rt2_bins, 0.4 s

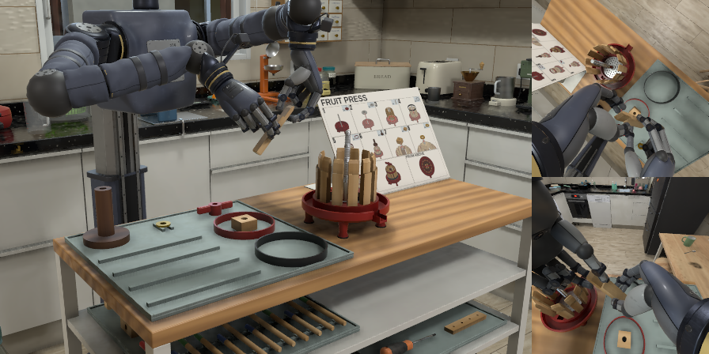R 578 -150 248, 27 50 -82, 88 -48 0, 17, tips 15 30 124, 24 62 125, 6 62 125, -10 43 56, -22 42 51. L 598 -109 286, -31 -56 -77, -37 -67 64, 26, tips 15 -27 124, 23 -67 125, 7 -68 125, -10 -40 66, -21 -39 59. Base. Camera 1328 -1183 499, -57 78 -27, 81 59 0

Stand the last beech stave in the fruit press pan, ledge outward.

0 128 128 128 128 128 128 248 128 128 128 128 128 128 128 128 128 128 128 128 128 128 128 128 128 128 128 128 128 230 129 119 128 127 135 126 126 135 125 128 128 128 128 128 128 128 128 128
